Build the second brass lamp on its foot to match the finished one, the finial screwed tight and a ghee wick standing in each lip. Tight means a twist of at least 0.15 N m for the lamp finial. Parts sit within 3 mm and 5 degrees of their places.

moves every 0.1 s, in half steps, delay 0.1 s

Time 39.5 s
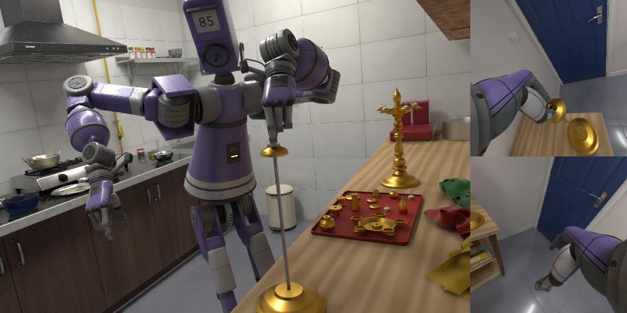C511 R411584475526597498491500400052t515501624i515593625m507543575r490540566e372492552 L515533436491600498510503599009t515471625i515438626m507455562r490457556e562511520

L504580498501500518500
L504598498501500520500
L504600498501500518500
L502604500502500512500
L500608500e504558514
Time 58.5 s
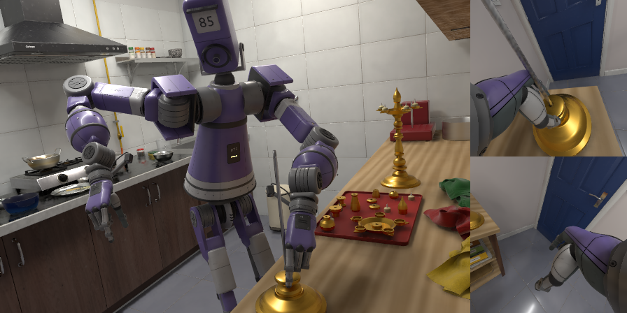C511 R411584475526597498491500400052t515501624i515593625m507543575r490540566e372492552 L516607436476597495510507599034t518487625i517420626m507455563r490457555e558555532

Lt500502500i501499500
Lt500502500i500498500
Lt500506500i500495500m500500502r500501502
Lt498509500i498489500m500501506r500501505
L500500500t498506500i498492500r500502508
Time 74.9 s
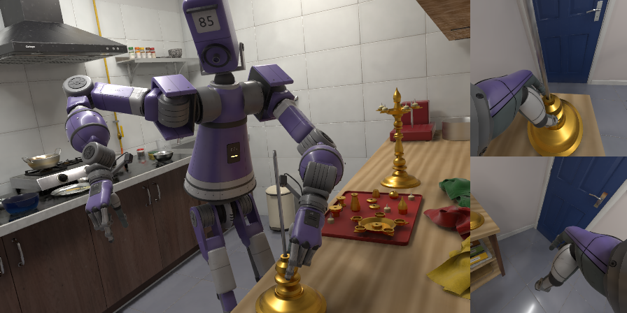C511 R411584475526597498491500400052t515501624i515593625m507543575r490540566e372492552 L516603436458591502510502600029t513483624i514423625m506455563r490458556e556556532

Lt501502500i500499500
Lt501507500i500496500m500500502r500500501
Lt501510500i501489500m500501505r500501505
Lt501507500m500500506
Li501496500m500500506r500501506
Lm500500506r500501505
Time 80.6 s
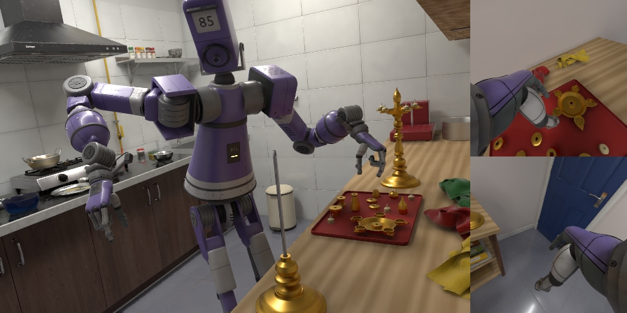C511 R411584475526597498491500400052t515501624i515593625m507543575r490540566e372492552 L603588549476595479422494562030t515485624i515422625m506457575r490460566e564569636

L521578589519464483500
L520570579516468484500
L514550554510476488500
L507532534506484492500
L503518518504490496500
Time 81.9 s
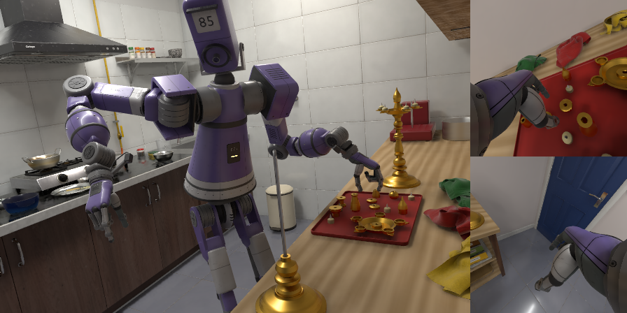C511 R411584475526597498491500400052t515501624i515593625m507543575r490540566e372492552 L610608573498599489405501532030t515485624i515422625m506457575r490460566e540573642

L507524468
L507534466
L505542474
L500544488t500497500i500503500
L498538496t500495500i500505500
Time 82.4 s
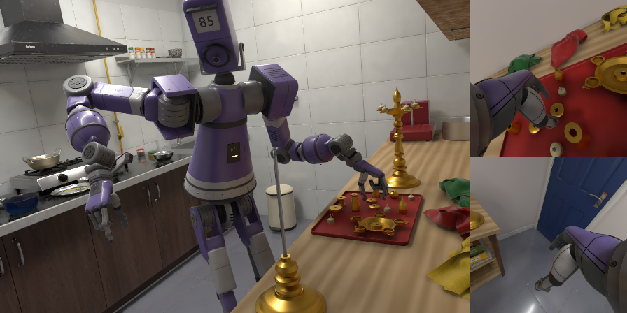C511 R411584475526597498491500400052t515501624i515593625m507543575r490540566e372492552 L612616566498599490405501532030t515485624i515422625m506457575r490460566e542577637

L500530500t500495500i500505500
L500518500t500495500i500505500
Lt500496500i500505500
Lt500496500i500505500
Lt500495500i500502500
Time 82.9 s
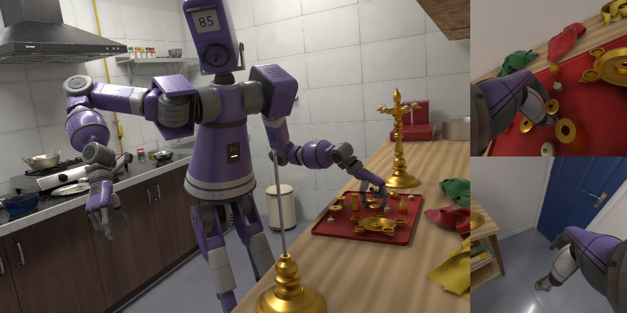C511 R411584475526597498491500400052t515501624i515593625m507543575r490540566e372492552 L612622565498599489405501532022t515480625i515429626m506457575r490460566e540578636

Lt501493499i501507499m500500499
Lt502479494i503520494m500500497r500500498
Lt503467488i504532487r500500497
Lt504464486i505535485m500500497
Lt504468489i500531487m500500497r500500497
Lt509479494i491523491m500500497r500500497
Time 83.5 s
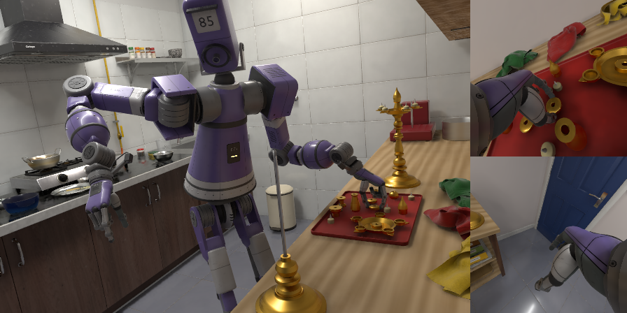C511 R411584475526597498491500400052t515501624i515593625m507543575r490540566e372492552 L612622565498599490405501532014t511474623i529434625m506457572r490460563e540578636

Lt503498501i498501501m500500497
Lt504493499i501504500m500500497r500500497
Lt501507505i497489506m500500506r500500506
Lt502505504i498492505r500500506
Lt502503503i498494503m500500506
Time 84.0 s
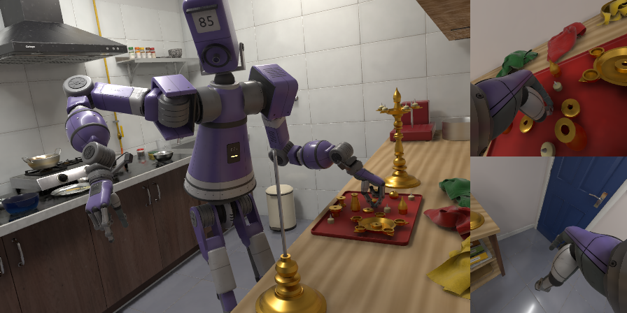C511 R411584475526597498491500400052t515501624i515593625m507543575r490540566e372492552 L612622565498599489405501532000t514461622i517445624m506457571r490460562e540578636

Lt501497501i500502501
L500496500t500502500i499498500
L500484500t500504500i500498500
L500470502i500497500
L502456510500498500500t500508500i499492500
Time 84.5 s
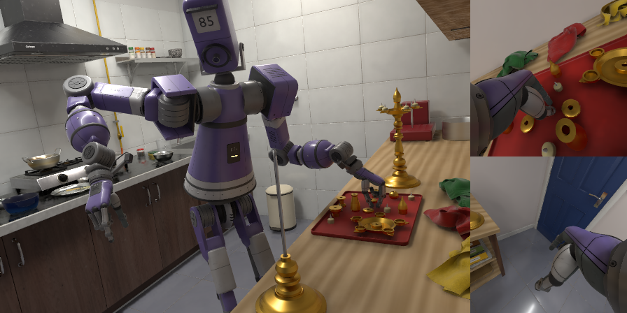C511 R411584475526597498491500400052t515501624i515593625m507543575r490540566e372492552 L612621565498599489405501532000t515464624i516442625m506457574r490460566e540578636

L503450526500494500500t500504500i499496500
L506454554502490500500t500508500i499492500
L506464576502488500500t500502500i500498500
L503480584500490500500t500507500i500493500
L500492576t500510500i500489500
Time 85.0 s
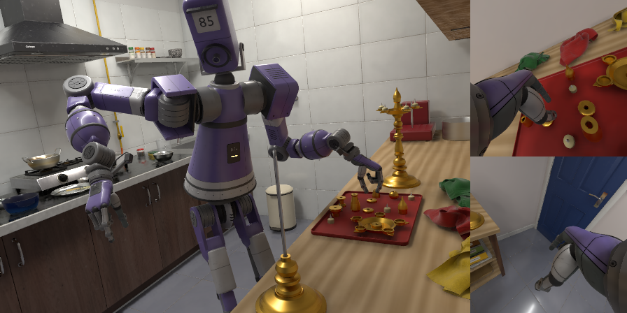C511 R411584475526597498491500400052t515501624i515593625m507543575r490540566e372492552 L613609578499599490403501525013t515473624i515434625m506457574r490460566e537571645

L500498554500496500500t500511500i500488500
L499500534500494502500
L499502518
hold
hold
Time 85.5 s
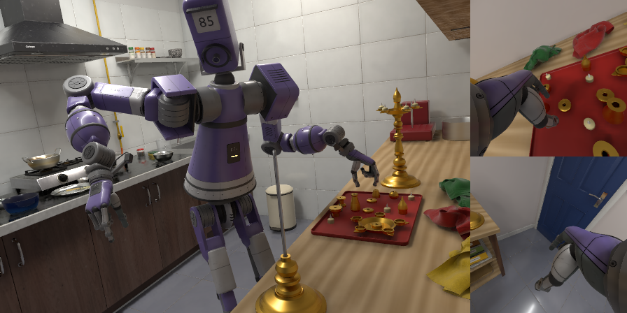C511 R411584475526597498491500400052t515501624i515593625m507543575r490540566e372492552 L613609589498599489402501521030t515484624i515422625m506457574r490460566e533568648

hold
L500500500
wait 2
L504506490
L509514480
L511526470
L511536466500500498500
L509540476
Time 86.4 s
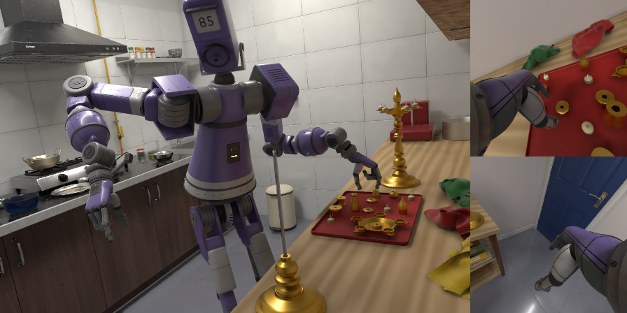C511 R411584475526597498491500400052t515501624i515593625m507543575r490540566e372492552 L614612585498599489402501522030t515484624i515421625m506457574r490460566e535570646

L504544488t500496500i500503500
L502538496t500494500i500505500
L498532500
L498518500t500496500i500505500
Lt500496500i500505500
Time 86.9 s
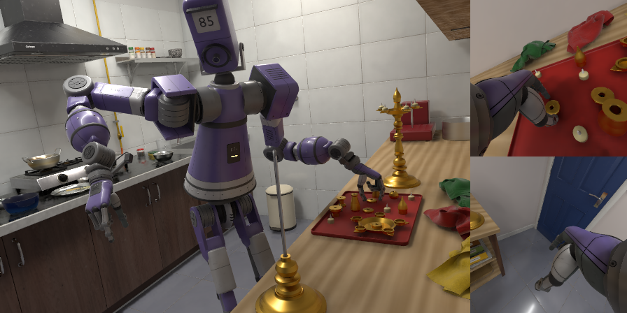C511 R411584475526597498491500400052t515501624i515593625m507543575r490540566e372492552 L615622582499599489402502521023t515479624i515426625m506457574r490460566e534575641

Li500505500
Lt501496500i500505500
Lt501495500i500501500
Lt501494499i500506499
Lt502480495i502519494m500500497r500500498
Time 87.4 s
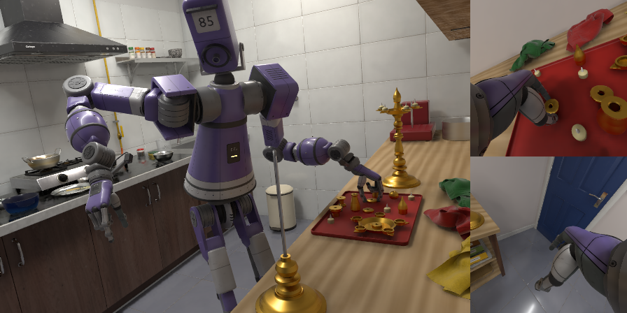C511 R411584475526597498491500400052t515501624i515593625m507543575r490540566e372492552 L615622582499599489402501521020t514478625i515430626m506457574r490460566e534575641

Lt504468489i505532488r500500497
Lt504464486i506535485m500500497
Lt504464486m500500497r500500497
Lm500500497r500500497
L502502500m500500497
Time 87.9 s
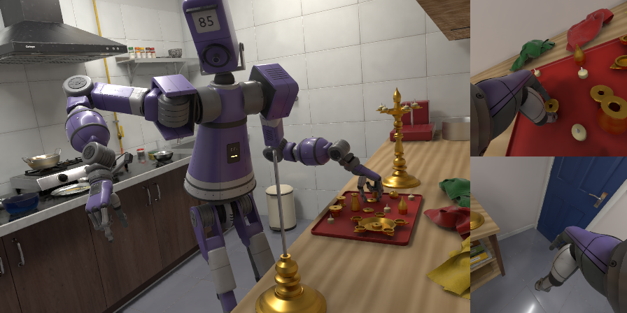C511 R411584475526597498491500400052t515501624i515593625m507543575r490540566e372492552 L615622582499599489402501521016t515476624i515432625m507457570r490460562e534575641

Li506535485m500500497r500500497
hold
Lm500500497r500499497
hold
L500500500m500500497r500499498
L500486500
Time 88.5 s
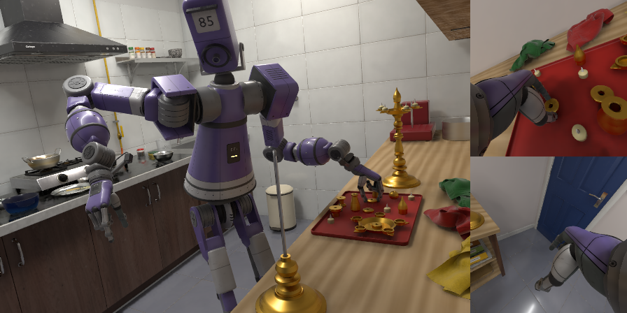C511 R411584475526597498491500400052t515501624i515593625m507543575r490540566e372492552 L615622582499599489402501521016t515476624i516432625m507457565r490459558e534575641

L502466500
L500436494m500499499r500499499
L498418484500502500500
L493420458500512500500
L490432434500524500500
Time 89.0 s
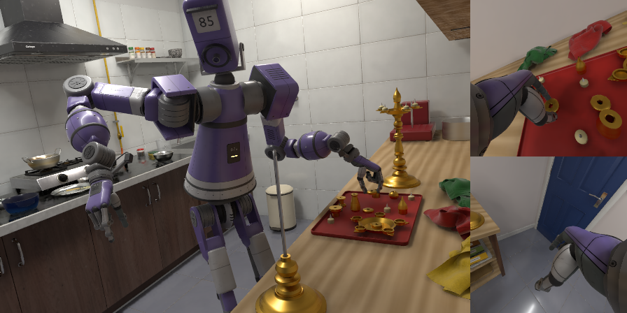C511 R411584475526597498491500400052t515501624i515593625m507543575r490540566e372492552 L615611580499599489402502522017t515475624i516432625m507456563r490458556e537573643

L487442416500532502500e580490488
L487442406500534502500
L485444401500534500500
L485444401500534500500
L481444401500534500500
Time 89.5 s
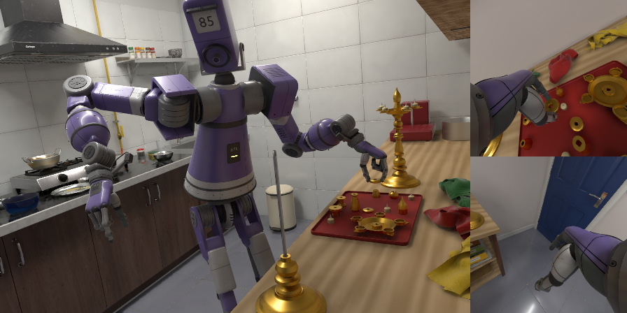C511 R411584475526597498491500400052t515501624i515593625m507543575r490540566e372492552 L611593556496599490413501549017t515475624i516432625m507456563r490457556e562571635

L477446401500534500500
L471448401498532500500
L467450403498530502500
L461452403498530502500
L457454403500530500500
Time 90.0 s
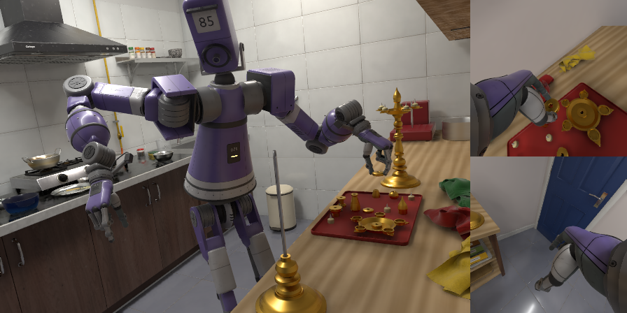C511 R411584475526597498491500400052t515501624i515593625m507543575r490540566e372492552 L603580531494600492431501572017t515475624i516432625m507456563r490457556e584566616

L451458406498530500500
L445458406498530502500
L439462408498528502500
L435464408498526500500
L433466410498526500500
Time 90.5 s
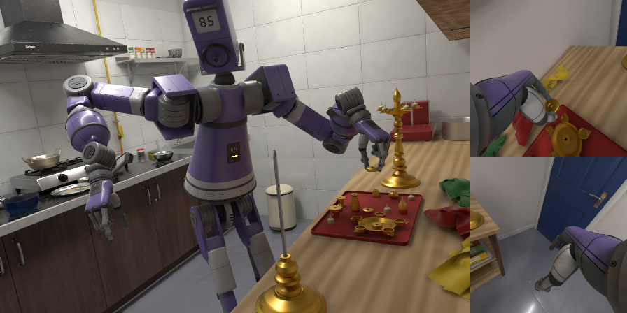C511 R411584475526597498491500400052t515501624i515593625m507543575r490540566e372492552 L589569507492600495452501588017t515475624i516432625m507456563r490457556e591564589

L433464412500526502500
L433464414500526502500
L431464416498526500500
L429462416498528500500
L431460416498530500500
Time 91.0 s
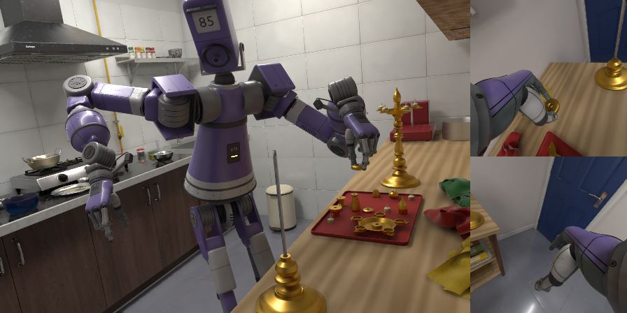C511 R411584475526597498491500400052t515501624i515593625m507543575r490540566e372492552 L571560484491599497474501596017t515475624i516432625m507456563r490457556e587559562

L432458418498528500500
L430456420498524500500
L430454424498516500500
L428452426498512500500e462446423
L426448424498510502500e476424433
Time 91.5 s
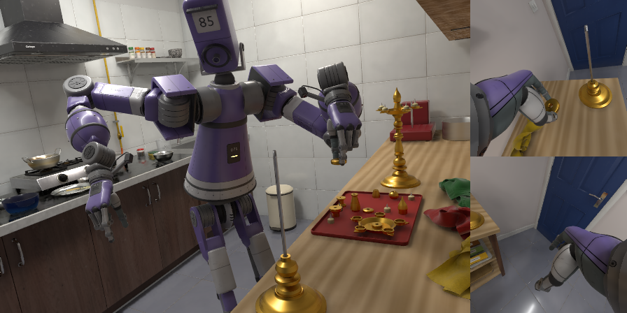C511 R411584475526597498491500400052t515501624i515593625m507543575r490540566e372492552 L553549463490600499494501600017t515475624i516432625m507456563r490457556e577547539

L430448428500510502500e486408444
L432446430498510500500e474408445
L432446432498510500500e452424445
L432444434498510502500e438434446
L436450438498510502500e439432454
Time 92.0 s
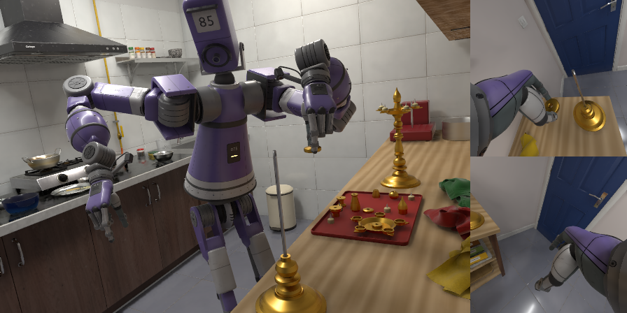C511 R411584475526597498491500400052t515501624i515593625m507543575r490540566e372492552 L534535444490600500504501600017t515475624i516432625m507456563r490457556e567525524

L451460454498508500500e459436473
L469472471498506500500e476448485
L486486486e492470496
L496494494e502484500
hold
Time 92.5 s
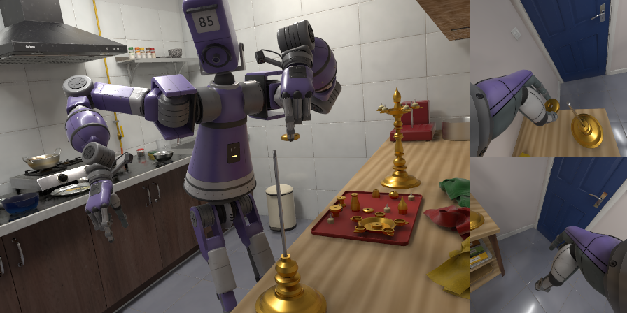C511 R411584475526597498491500400052t515501624i515593625m507543575r490540566e372492552 L524528436490599500510501599017t515475624i516432625m507456563r490457556e560514520

hold
L500500500
hold
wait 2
L484502502e500494500
L470504503t505465486m500499500r500499500e498488500
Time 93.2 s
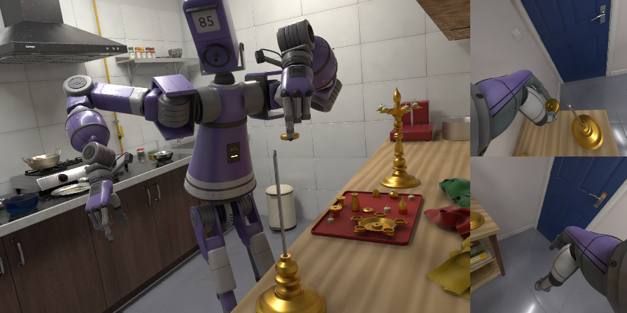C511 R411584475526597498491500400052t515501624i515593625m507543575r490540566e372492552 L524527435490599500510501599017t515475624i516432625m507456563r490457556e561514520

L460508503e496486498
L460512503e496486498
L472520501e500494500
L490520502e506500504
L500522500e510504504
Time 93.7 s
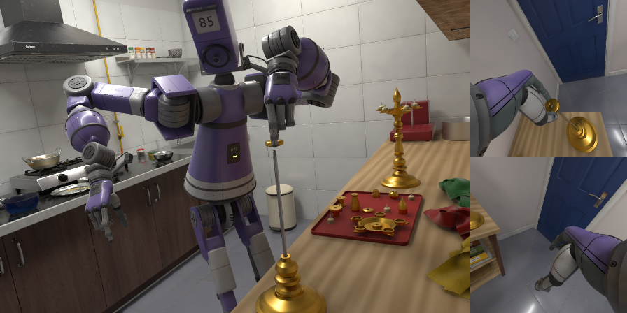C511 R411584475526597498491500400052t515501624i515593625m507543575r490540566e372492552 L515531436490599500510501599017t515475624i516432625m507455563r490457556e560511520

L502518500e510502504
L500512500e506500502
hold
hold
hold
